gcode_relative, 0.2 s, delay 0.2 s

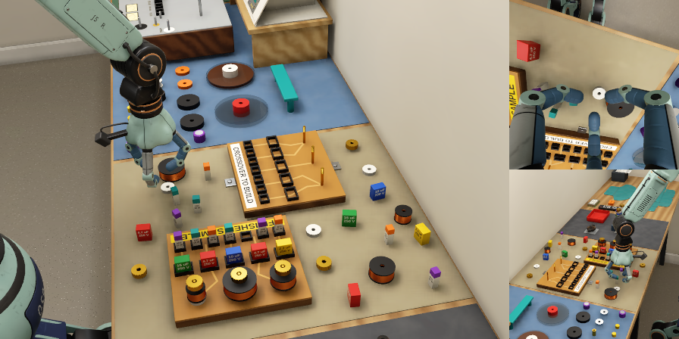R 295 133 56, -1 -1 -100, 29 96 -1, 35, tips 0 -26 133, 22 13 133, -21 13 133. Base. Camera 318 -823 809, 14 77 -63, 98 -21 -5

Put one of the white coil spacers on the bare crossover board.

G91 G1 X2.3 Y2.7 Z0.0 A0.0 B0.0 C-0.3 S34.6
